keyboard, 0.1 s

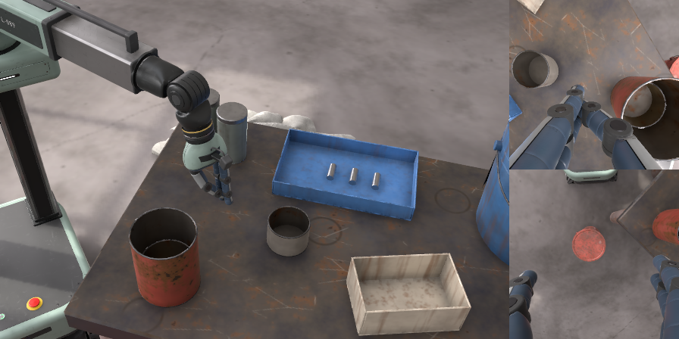R -464 659 603, 0 100 0, 87 0 49, 126, tips 0 -75 146, 12 74 147, -12 74 147. L -57 863 825, 19 97 -15, -78 6 -62, 0, tips 0 -17 144, 12 -20 157, -12 -20 157. Camera 1813, 2 69 73, 100 -3 0

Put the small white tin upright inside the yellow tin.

L> d19 f1 w9 k2 q4 l1 thumb 0 2 2
